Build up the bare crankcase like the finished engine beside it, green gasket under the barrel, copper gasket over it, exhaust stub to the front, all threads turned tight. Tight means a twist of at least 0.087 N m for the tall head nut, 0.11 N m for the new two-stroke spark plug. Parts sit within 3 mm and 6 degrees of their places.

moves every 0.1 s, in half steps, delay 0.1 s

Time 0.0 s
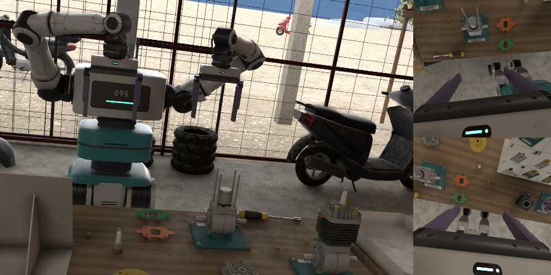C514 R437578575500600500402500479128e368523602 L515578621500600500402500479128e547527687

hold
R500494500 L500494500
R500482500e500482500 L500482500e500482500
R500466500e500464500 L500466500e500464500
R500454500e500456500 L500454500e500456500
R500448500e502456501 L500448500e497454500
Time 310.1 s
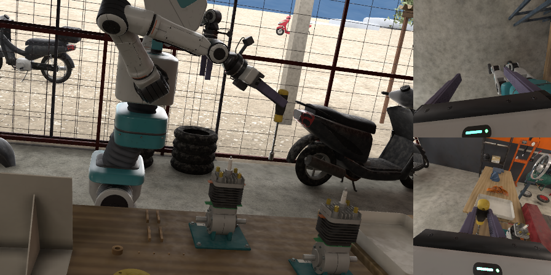C514 R563553595584549523526500404032e435505567 L505561763500600500516500401128e442509798

B447500499
B441500499
B438500499
B438500499
B441500499
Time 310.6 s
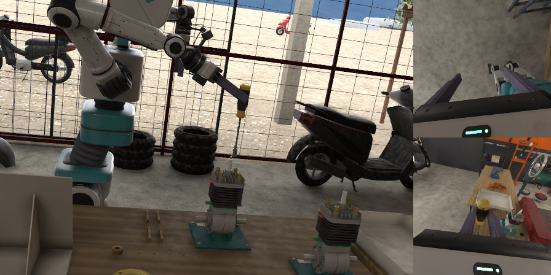C514 R531553589584549522526500403032e405505562 L474561757500600500516500401128e413509793

B446500499
B453500500
B463500500
B475500500
B487500499
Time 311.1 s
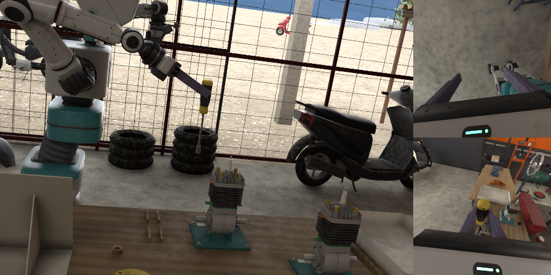C514 R504553585585548522526500403032e376505558 L448561753500600500516500401128e385509789

hold
hold
hold
hold
hold
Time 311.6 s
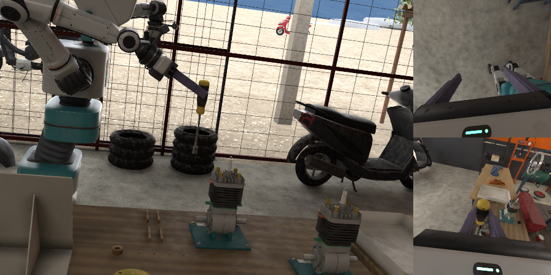C514 R503553585584549522526500403032e373505557 L447561752500600500515500401128e382509788

hold
hold
R514502502496492499500
R526506503493480496500
R535510508488466495500
R535512511484456491500e559588421
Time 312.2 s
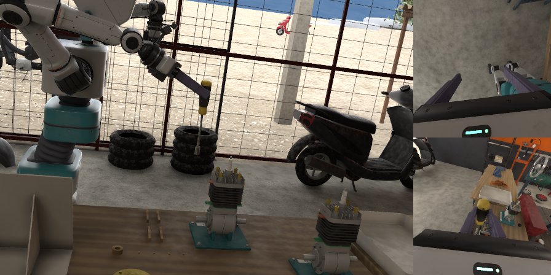C514 R505554585583549527533496406032e377509552 L446561753500600500515500401128e382509788

R525514511482450487500e558598431
R515514510483450486500e555600444
R509514508486460488500e547580463
R506514502489472491500
R503512500494484495500
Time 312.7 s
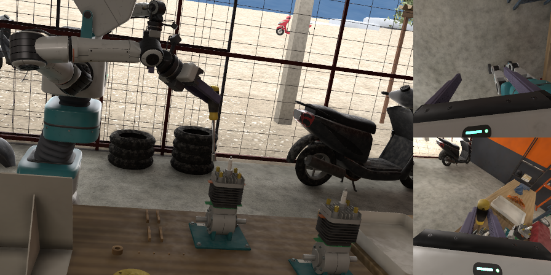C514 R512558588570547554568479430032e392535535 L447561752500600500515500401128e382509788

R500512500
hold
R500502500500500500500
hold
hold
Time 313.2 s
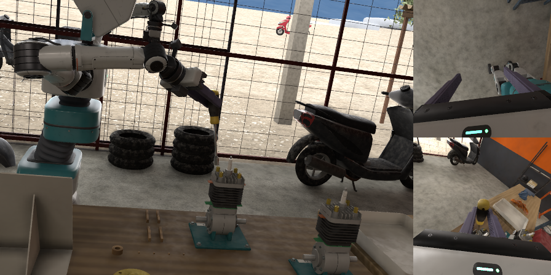C514 R512560588567547557572475436032e394538533 L446561752500600500515500401128e382509788

hold
hold
R500506500
R500510500
R500504500
hold
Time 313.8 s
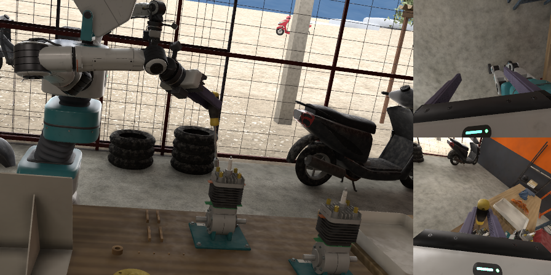C514 R512561588567547557572476435032e394538533 L447561752500600500515500401128e382509788

R501500498
R503502497
R504502495
R505502494
R508504494498500499500
R508504494
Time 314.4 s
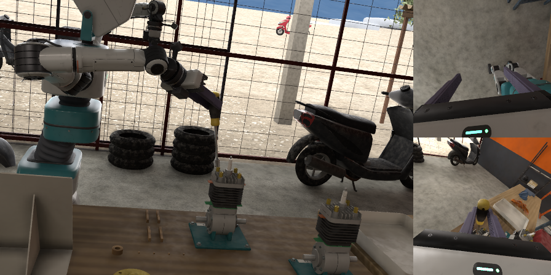C514 R513561587567547558573476436032e395539533 L446561752500600500515500401128e382509788

R508504494500500500500
R511500491502498501500
R513502488502492504500
R517502486502488507500
R521502481506498508500
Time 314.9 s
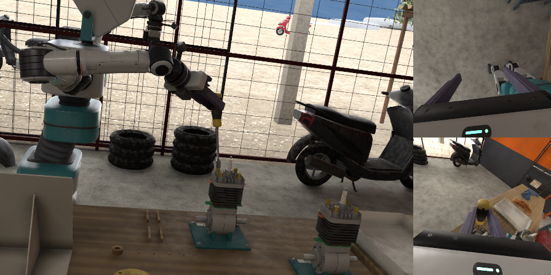C514 R515561585563547561576479438032e399542532 L446561753500600500515500401128e382509788

R525502479511514509500
R525502479511522509500
R522504480509520511500
R520506483509508511500
R515508489506498508500
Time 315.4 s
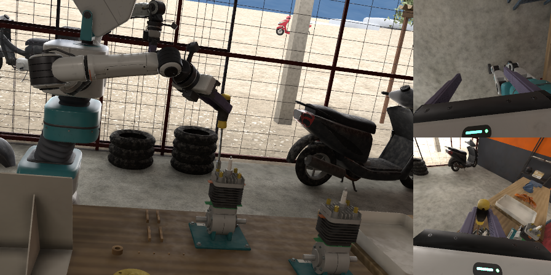C514 R520561581563548561571495430032e404544532 L446561753500600500515500401128e382509788

R507506495503492505500
R500500500500492500500
hold
R499500502500498500500
hold
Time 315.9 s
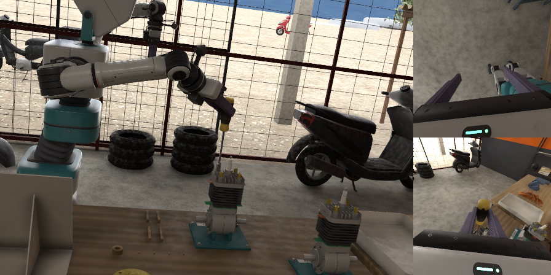C514 R522563579558548565575499433032e410549532 L446561752500600500515500401128e382509788

R500500500
hold
Re494490500
Re493478502
Re492470504
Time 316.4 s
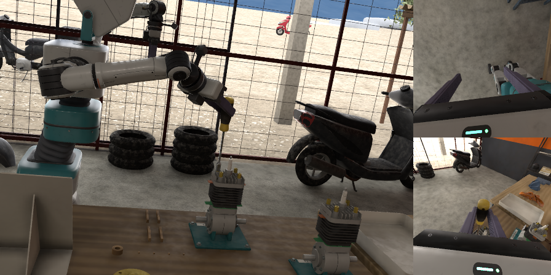C514 R522563579558549565575500434032e410548532 L447561752500600500515500401128e382509788

Re490466505
Re492462506
Re494460508
Re494458510
Re495458512
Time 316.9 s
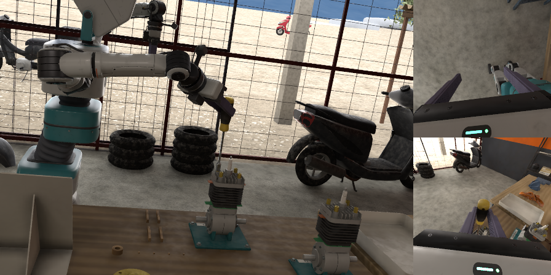C514 R522563579558549565575500434032e408539533 L447561752500600500515500401128e382509788

Re497458513
Re498458514
Re501456517
Re502456520
Re502460520
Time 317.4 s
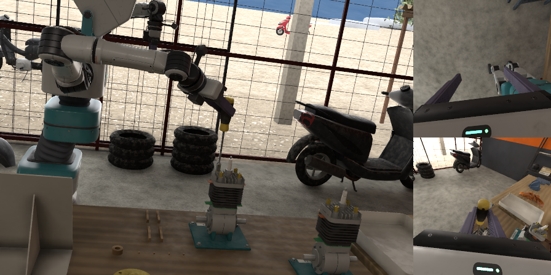C514 R522563579558548566575500434032e408527537 L447561752500600500515500401128e382509788

Re503462521
R500500500500516500500
R501500498500536500500
R500498500500552500500
R501498498502566501500
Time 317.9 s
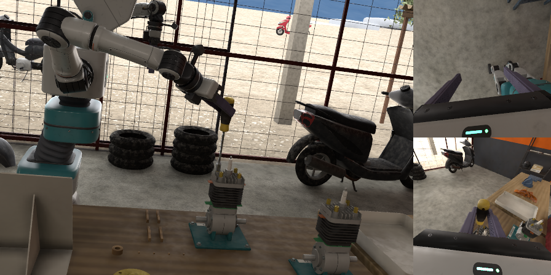C514 R522563579566548557565499424032e403516543 L447561752500600500515500401128e382509788

R501498498502574501500
R501496498502574501500
R503494500503556500500e513434574
R501496498502532501500e511478525
R498498499502520501500e506500500
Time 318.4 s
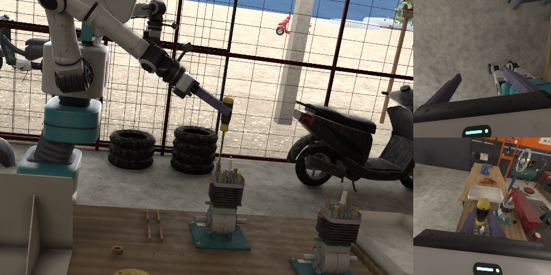C514 R522563579588547508509499400032e398495562 L447561753500600500515500401128e382509788

R498498499502520501500e509498502
R500498500502522501500
R500498500500520500500e516496506
R498498499500520500500e517500501
R498498499500520500500
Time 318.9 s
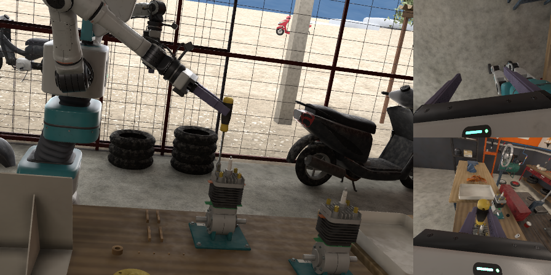C514 R522563579587548493492500400032e400495562 L447561752500600500515500401128e382509788

R501498498500536500500e545498509
R500498497500560500500e588498519
R501498496501574498500e620498538
R500498497501578498500e634506552
R498498499501562498500e612518544
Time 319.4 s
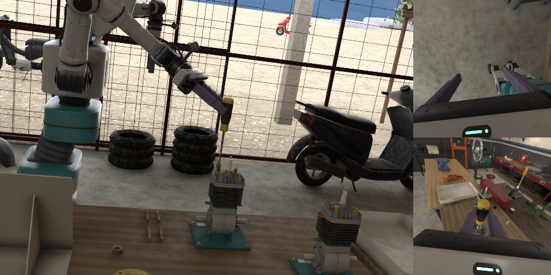C514 R522563578577549458452499412033e418494567 L446561752500600500515500401128e382509788

R498498499500538497500e570520525
R498498499500524497500e544516513
R498498499500520500500e537516513
R501498498500520500500e535516511
R501498498498520499500e535516511
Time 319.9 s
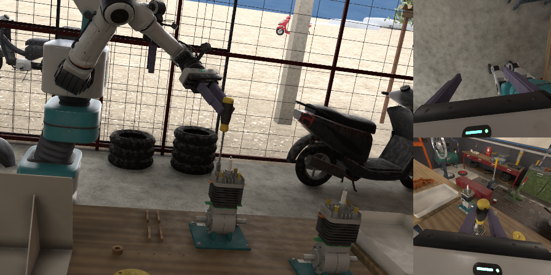C514 R522563578557549434424500435034e436499573 L446561752500600500515500401128e382509788

R503498497498520499500e535516514
R501498496498520499500e534518513
R501498496498516499500
hold
hold
